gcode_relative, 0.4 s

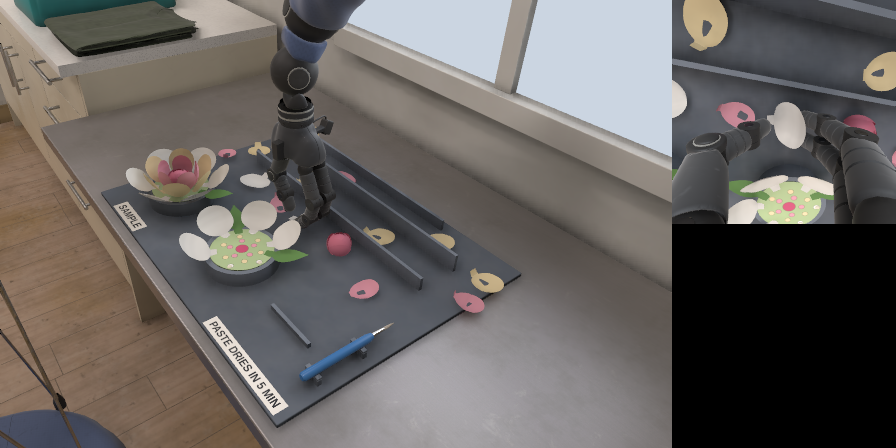R 556 -410 43, 0 -2 -100, -24 -97 2, 34, tips 0 -29 176, 15 28 178, -15 28 178. Base. Camera -132 -900 634, 69 41 -60, 53 -85 3

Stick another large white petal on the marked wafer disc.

G91 G1 X1.3 Y4.6 Z10.8 A0.0 B0.0 C0.0 S15.5
M100 (thumb) 0.0 4.5 -0.7
M100 (index) 0.0 -3.2 -0.3
M100 (middle) 0.0 -2.5 -0.3
